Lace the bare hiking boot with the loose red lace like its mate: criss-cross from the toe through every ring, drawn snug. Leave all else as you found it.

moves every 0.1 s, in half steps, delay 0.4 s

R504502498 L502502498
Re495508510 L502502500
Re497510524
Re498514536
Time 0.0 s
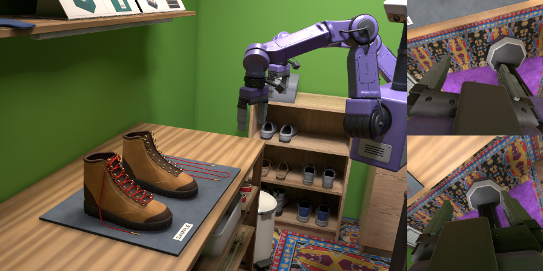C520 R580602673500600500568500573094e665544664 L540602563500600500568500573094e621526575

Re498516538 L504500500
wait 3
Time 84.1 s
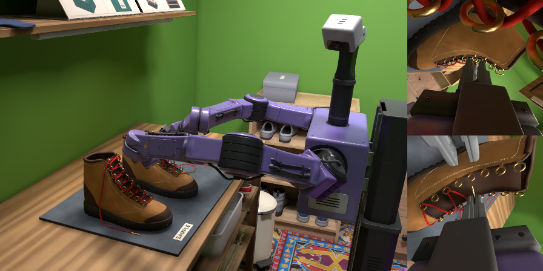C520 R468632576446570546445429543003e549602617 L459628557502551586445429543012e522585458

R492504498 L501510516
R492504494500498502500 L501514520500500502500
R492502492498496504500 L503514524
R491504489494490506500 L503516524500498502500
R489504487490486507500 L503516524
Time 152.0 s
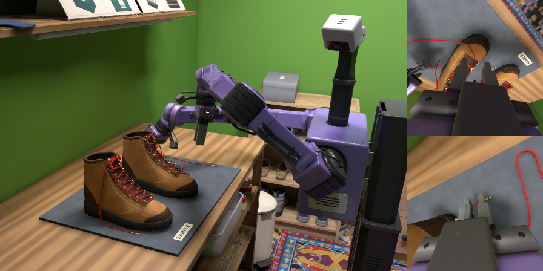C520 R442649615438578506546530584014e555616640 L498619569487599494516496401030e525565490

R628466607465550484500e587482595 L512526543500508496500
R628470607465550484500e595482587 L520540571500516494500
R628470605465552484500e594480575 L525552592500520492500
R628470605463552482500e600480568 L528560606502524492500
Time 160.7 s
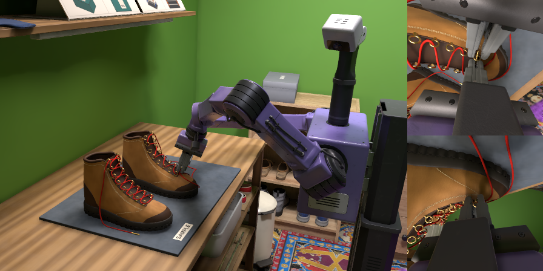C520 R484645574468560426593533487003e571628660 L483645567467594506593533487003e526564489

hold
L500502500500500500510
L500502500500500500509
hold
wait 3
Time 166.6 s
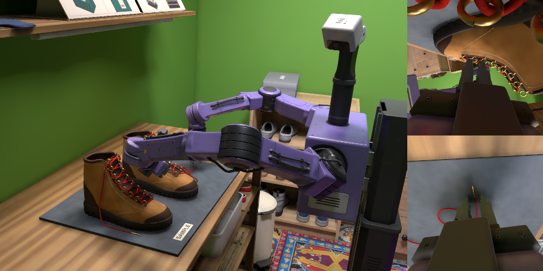C520 R496664617500600500597500478022e569603659 L471638553524558578423463552012e521582462

hold
R500502500498500500478
hold
hold
hold
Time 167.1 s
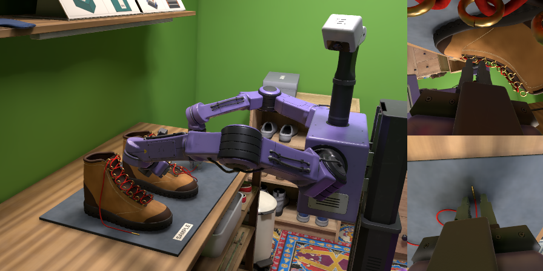C520 R496664617500600500598500478022e569603659 L471638553524558578423463552012e521582462

hold
hold
hold
hold
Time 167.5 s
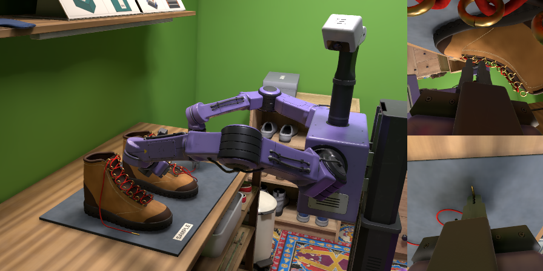C520 R496664617500600499598500478003e569603659 L471638553524558577423463552012e521582462

R502476502502498502500e506466498
R506448504504496504500e512438497
R511406511505490510500e532402500
R521382517509486517500e552386503
R530364530511484523500e576374504
R544360542515486525500e593388513
R557364557519494525500e607414522
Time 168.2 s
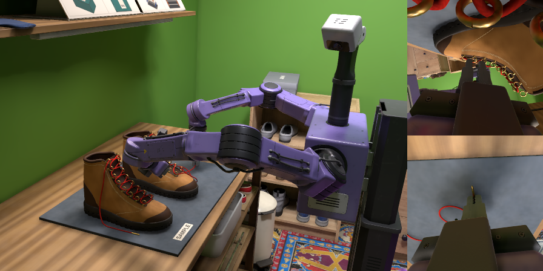C520 R497659618498600501598502479003e570599659 L470638553524558577423463552012e521582462

R568372570523500525500e617428523
R576380580525506523500
R579382585527508526500
R581382585527510526500
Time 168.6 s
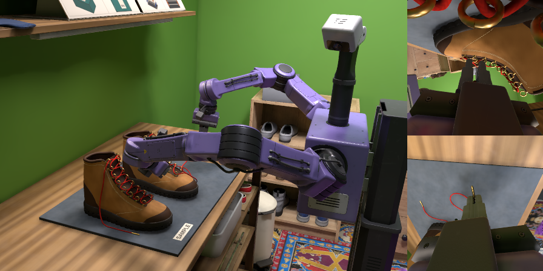C520 R502637623485599506598516488003e581581660 L471638553524558578423463552012e521582462

R581382585527510526500e611502526
R581382587527512526500e599518526
R579382587527512524500e589528525
R579380587527512526500e581534521
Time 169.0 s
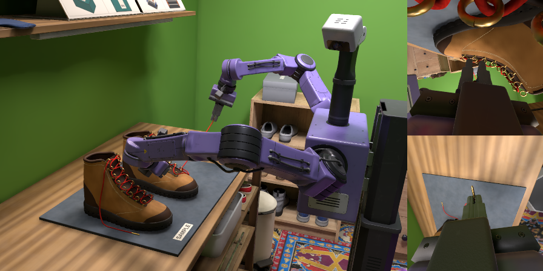C520 R514616636470593520594532489003e601571665 L471638553524558578423463552012e521582462

R581380587527510526500e567542522
R581378587527510526500e553548523
R583378587527510526500e539550522
R583378587527512526500e531542516
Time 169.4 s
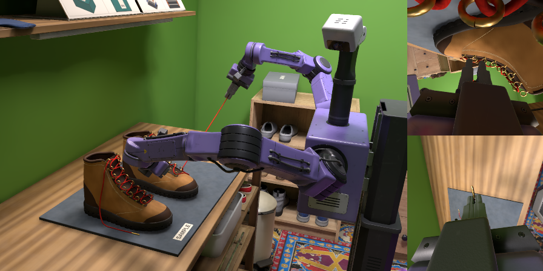C520 R527596650458584535587548490003e619573670 L471638553524558578423463552012e521582462

R583378587527512528500e525538511 L500504500
R583378587527512528500e524528507
R583378587527512528500e518522505
R585378587527512526500e512516505
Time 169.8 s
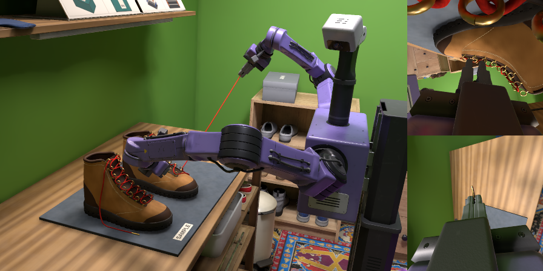C520 R541576663448571548579561494003e629581674 L471638553524558578423463552012e521582462

R583380585527512526500e508510502
R580386581525510525500e504504500
R570398570523510523500e502502500
R557418557517508519500e496498500
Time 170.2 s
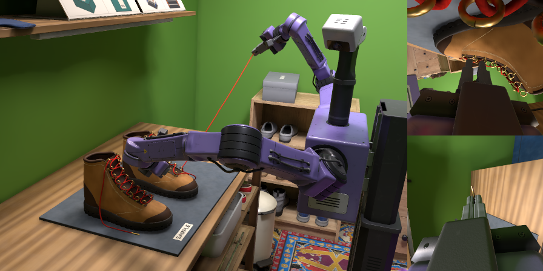C520 R554555677442554561568574499003e633588676 L471638553524558578423463552012e521582462

R542440542513506513500e492494500
R525466525e492494500
hold
hold
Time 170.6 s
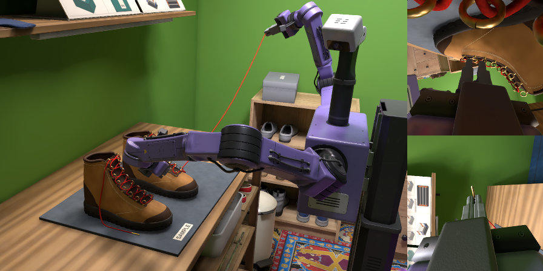C520 R567537690439537570557582506003e635590676 L471638553524558577423463552012e521582462

hold
hold
hold
hold
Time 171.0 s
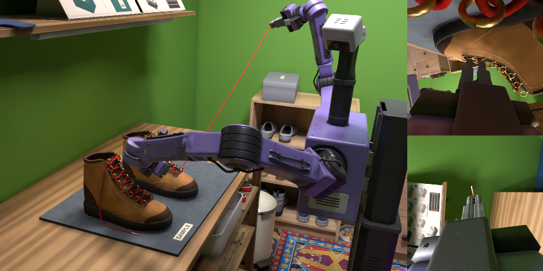C520 R571530694439532573554584509003e634590676 L471638553524558577423463552012e521582462

hold
hold
hold
hold
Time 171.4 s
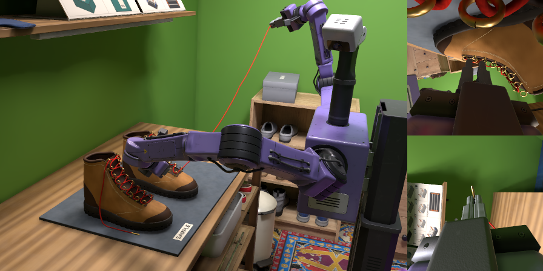C520 R571530694439532573554584509003e634590676 L471638553524558577423463552012e521582462

R500500500
R502498502
R504496506
R506494508
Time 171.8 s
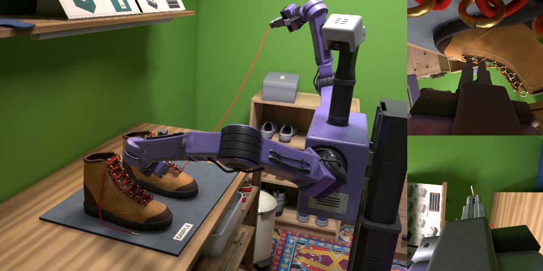C520 R571530694439532573554584509003e634590676 L471638553524558577423463552012e521582462

R508494508
R508494508502500502500
R508494508
R508494508
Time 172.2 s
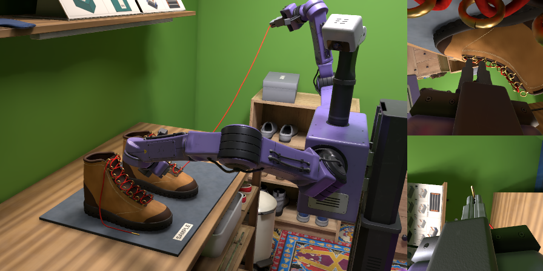C520 R571530695439532573554584509003e634590676 L471638553524558578423463552012e521582462

R508494508
R508494508
R508494508
R506494508
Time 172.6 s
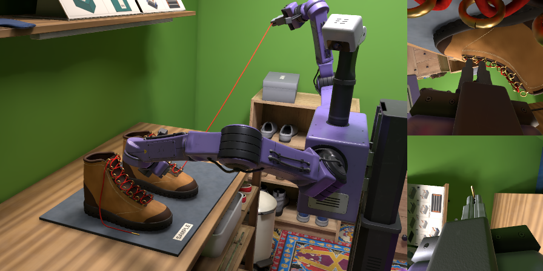C520 R573528696439531573553584509003e634589676 L471638553524558578423463552012e521582462

R508494508
R507494510
R507494510
R507494510
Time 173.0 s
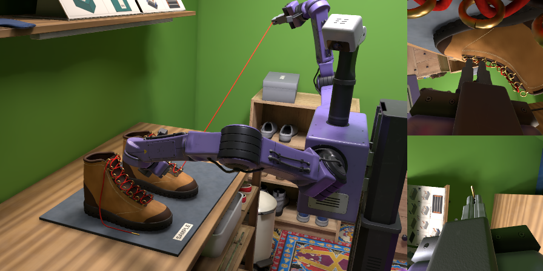C520 R574527698438531573553584509003e634589676 L471638553524558578423463552012e521582462

R502502500
hold
hold
hold
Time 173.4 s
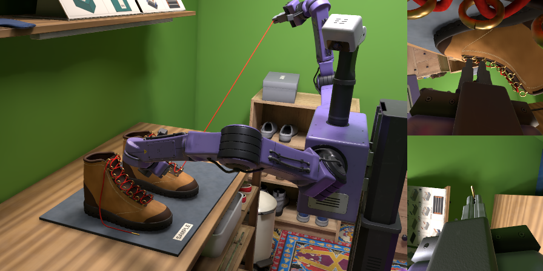C520 R574526699438531572553584509003e634588676 L471638553524558578423463552012e521582462

hold
hold
hold
hold
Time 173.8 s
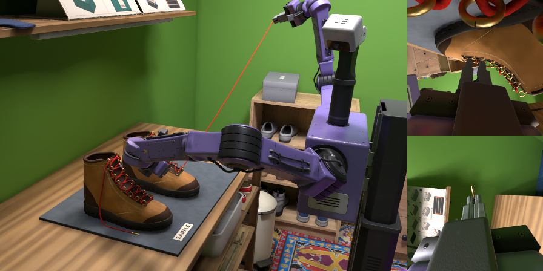C520 R575526699439530573553584509003e634588676 L471638553524558577423463552012e521582462

R485522489500494492500
R465542474499486484500
R440568457499478474500
R423586444500470468500
R412600433502464462500
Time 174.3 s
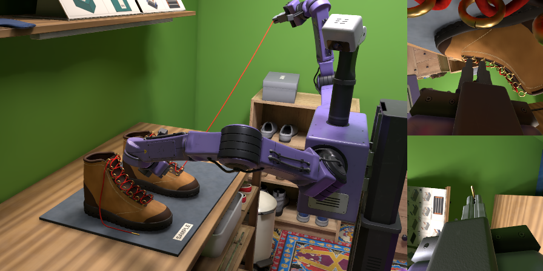C520 R575526699439531573553584509003e634588676 L471638553524558577423463552012e521582462

R406608429500460458500
R404612427500460456500
R402614424500460456500
R402614424500460456500
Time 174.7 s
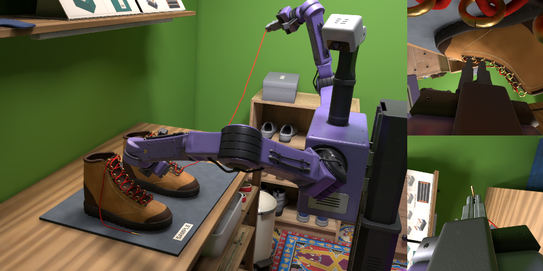C520 R565537692435539565563576517003e634590676 L471638553524558577423463552012e521582462

R404614425500458456500e456488502
R406614425500458456500e446486501
R406614425500458456500
R406614425500460456500
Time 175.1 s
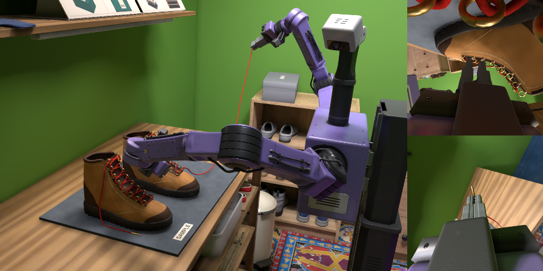C520 R549555680434555551574558533003e632591677 L471638553524558577423463552012e521582462

R408614425500460456500
R408612425502460456500
R410610425502458458500e409484483
R414604417508448462500e405492481
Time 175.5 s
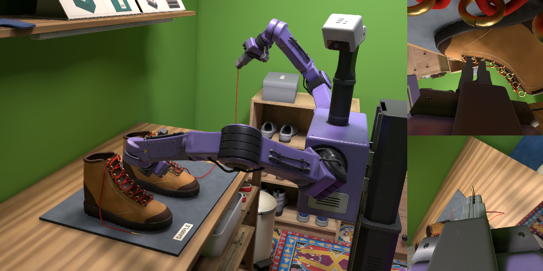C520 R533573667440572536577538552003e624590677 L471638553524558577423463552012e521582462

R423596406514436467500e407502479
R434584392522420473500e415508479
R445574381527408479500e419514477
R451566373529400484500e421518476
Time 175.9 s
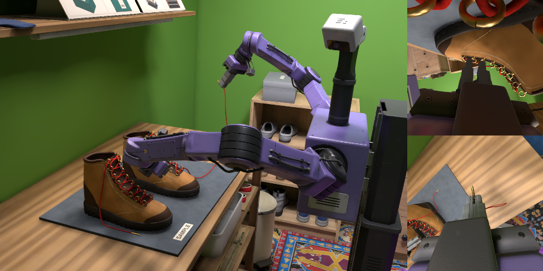C520 R518592654453585524570518569003e611586676 L471638553524558577423463552012e521582462

R453564371531398486500e418522469
R453564371531398486500e414524463
R455566371531398486500e410528455
R455566371529398486500e409532447
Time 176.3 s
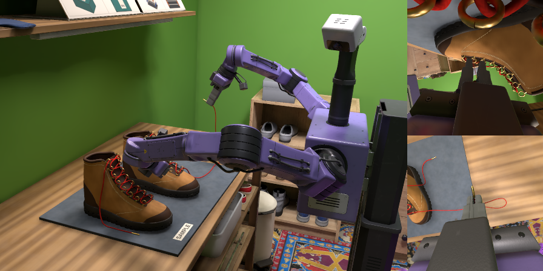C520 R507606636459590515533499594003e596587672 L471638553524558577423463552012e521582462

R457566373531398486500e409532437
R455564373533406484500e406528421
R455562371537418482500e405512399
R457558369543446478500e403490364
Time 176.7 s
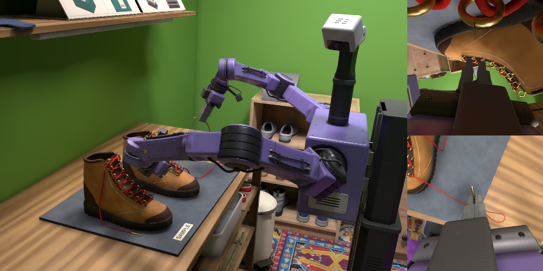C520 R499617615460592507474481595003e582591666 L471638553524558577423463552012e521582462

R457554373549472479500e411474335
R460552388549492483500e426478326
R461550408543498488500
R467548442528500494500
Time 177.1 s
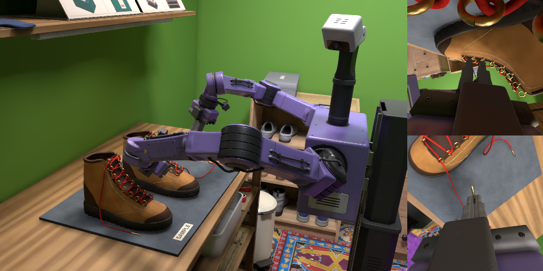C520 R492627594467594506428471564003e566596654 L471638553524558577423463552012e521582462

R474542470
R482528493
R490514501502502502500
hold
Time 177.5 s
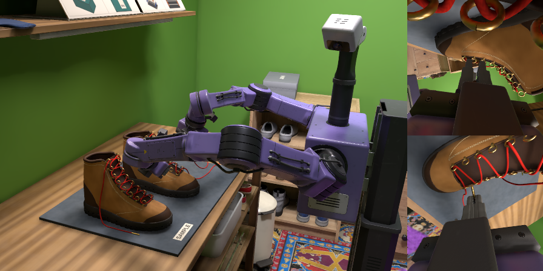C520 R485636575476593528420465549003e553594627 L470638553524558578423463552012e521582462

R500502500
hold
hold
hold
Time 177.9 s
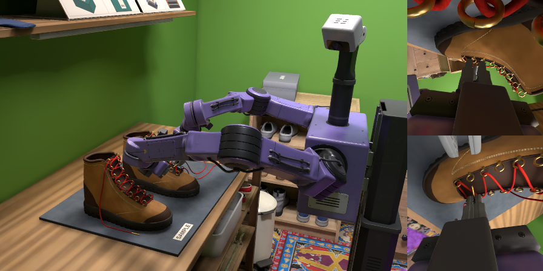C520 R482640573477592532420463548003e550596618 L471638553524558577423463552012e521582462

hold
R500500502
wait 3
R500506498 L502504504
R498510498502500498500 L504506506500498500500
R496510496 L507510512
R494508494 L509512517500496500500
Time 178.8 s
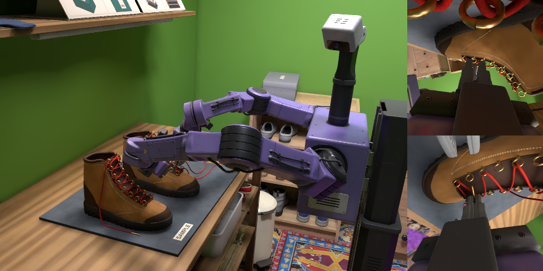C520 R482640573477592533420463548003e550596618 L471638553524558578423463552012e521582462

R494506492498500502500 L511514521500494502500
R495506490496498504500 L513516525498494502500
R493506488490494505500 L513516525498494502500
R491506487485492509500 L513516525498494500500
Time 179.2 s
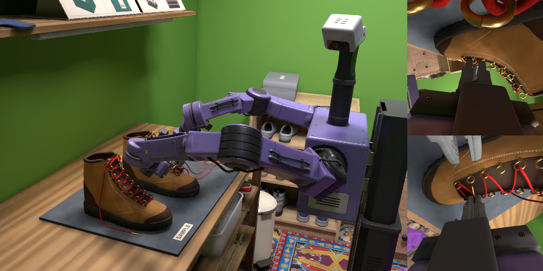C520 R482641572477592533420463548003e550596617 L471639554524558578422463551012e521582462

R489506487481492511500e500518530 L511516523
R489506487481492511500 L507516520
R491506489483494509500 L505514516
R494506494490494507500 L503510512500500502500
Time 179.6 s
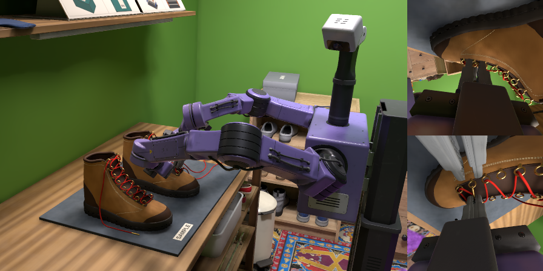C520 R481642570475592530420463547003e550597616 L473641558521559578421463549012e521581463

R498504496494496504500
R500502498 L502504504
L502504502500500500500
hold
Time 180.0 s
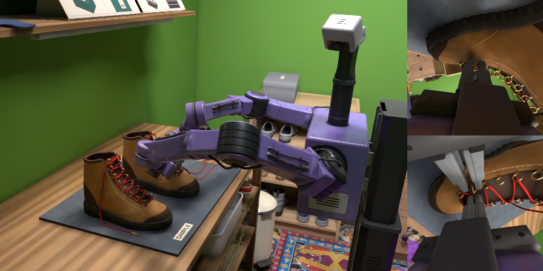C520 R479642569469593520420463548003e550600621 L474643561520559578420463548012e521581465

hold
L500504502500500500488
hold
hold
hold
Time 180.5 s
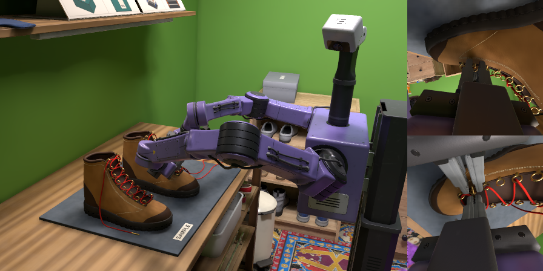C520 R479642568467593517420463547003e550601623 L475643562519559578421463548012e520581465

hold
R500502500500500500510
R500502500500500500509
R500502500
hold
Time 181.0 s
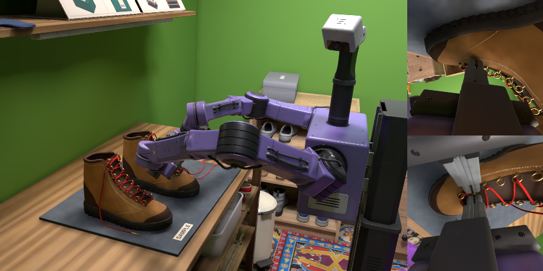C520 R479643568467593518420463547003e550601623 L475643562519559578421463548003e520581465

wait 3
L498502498
L496502494
L493502488
L489502481
L485502473
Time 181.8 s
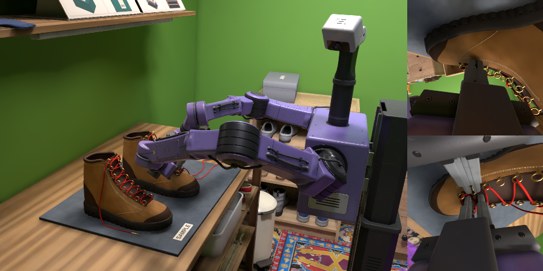C520 R479643568467593518420463547012e550601623 L474643562519559578421463548003e520581465

R502498500 L484502467498498498500
R510480501498502502500 L492502462492492494500
R520460503494508502500 L508504460485484489500
R527452512478530507500e516470539 L528508462473472480500
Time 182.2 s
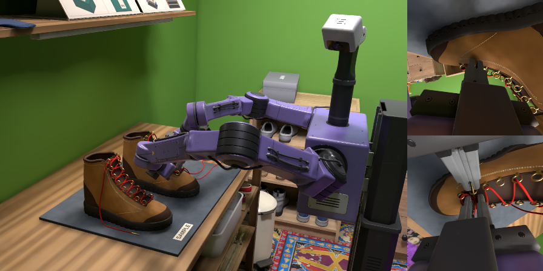C520 R479643568468593518420463547012e550601623 L474643560519559578421463548003e520582464

R529456522459554512500e523478563 L544512462463464474500
R526468532445574517500e531486584 L552514463458458470500
R524474537437582519500e539488592 L554518461456456469500
R522478539435586520500e545490593 L555526451455452475500
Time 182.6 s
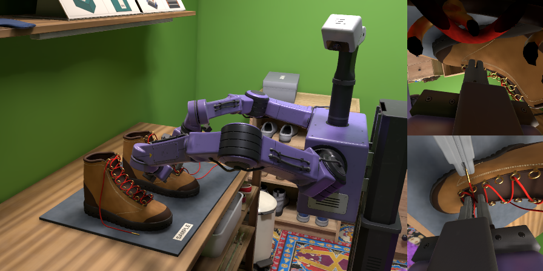C520 R480640568467593517421463549012e551599624 L472644554518561577418467546003e522581462

R520478539433586520500e549496591 L553534439455448481500
R520478539433588518500e551500585 L550542427455446489500
R520478541433588518500e554502579 L547548418456446496500
R518480541433588518500e554504571 L543552410456452500500
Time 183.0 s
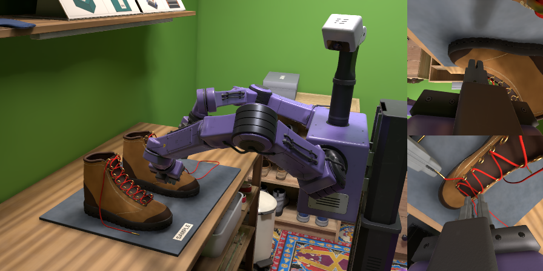C520 R484633572463593504447475581012e555596636 L480646548513574566405489531003e530569463

R514484539433584514500 L539554404460462500500
R502496530428576496500 L529546409466476500500
R489512521421564476500 L520536425476488499500
R477524513414552459500e513540523 L509524452484496499500
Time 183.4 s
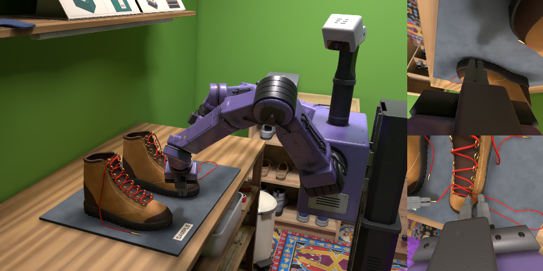C520 R488629579451587491495508600012e564596651 L488652537502588547400502501003e541555470

R469530508411544451500e505554516 L503514478492500498500
R468528506409540451500e501562512
R468528506411540451500e503562510
R468524506412538453500e504562508
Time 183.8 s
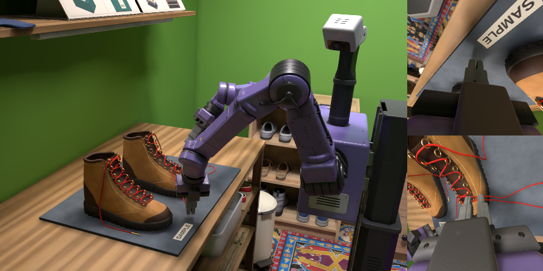C520 R489627584444581481538545581012e571598660 L494659522495596528401500483003e549548478

R468520504418536455500e504562504 L500502500
R472516504432530462500
R478514505448524471500
R488510503469514484500
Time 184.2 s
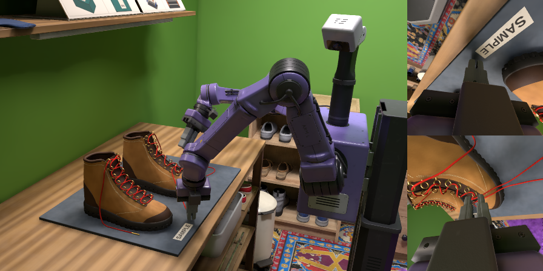C520 R484632586459577452570561538012e572608662 L494660519496597525401500483003e549548480

R494506502
hold
hold
R500502500500500500500
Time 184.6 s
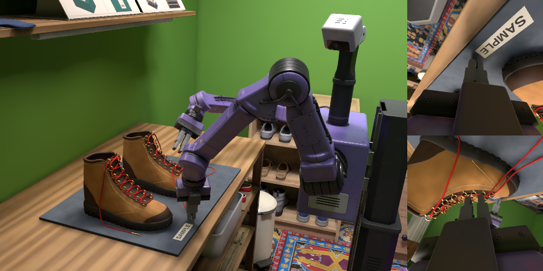C520 R479634586464561429587550499012e572617663 L494660519496597525401500483003e549548480

hold
L500502500500500500527
L496504508494494500500
L491504516484484497500
L484506527474474493500
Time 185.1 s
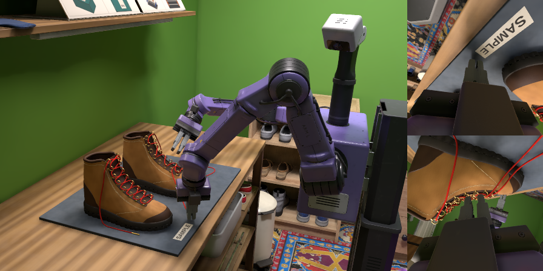C520 R478635587464557427588547493012e573619663 L494660519496597525401500483003e549548480

L480504535466468490500
L482504537468470490500
L486504531472474492500
L491504520482484495500
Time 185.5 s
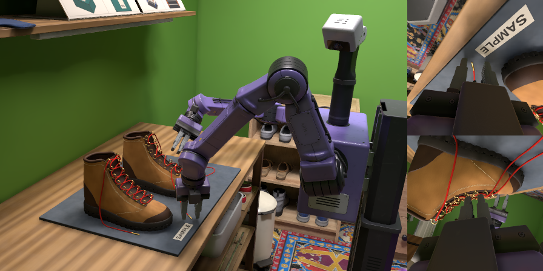C520 R478635586464557427588547493012e573619663 L493661520496598520402500479030e548548483

hold
hold
hold
L508508504500492500493e506498498
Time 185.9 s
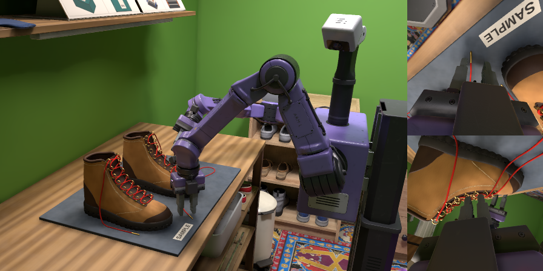C520 R478635587464557427588547493012e573619663 L491661526499600502407500462030e548548504

L512512509500486502500
L513518511500484502500
L508520508
L504518504
